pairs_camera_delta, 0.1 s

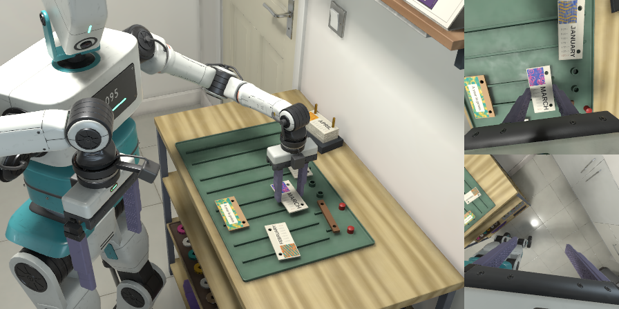R -200 163 1003, 0 79 61, -41 56 -72, 128. L 159 110 1686, 0 79 61, 93 -23 29, 57. Base. Camera 1149, 0 -79 -61

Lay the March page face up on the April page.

R: position x=+0 y=+0 z=+0 | L: position x=+7 y=-26 z=+0 rotation rx=+0.0 ry=-0.7 rz=-0.3 grip=-5 | base forward=+0 left=+0 turn_left=+0.0
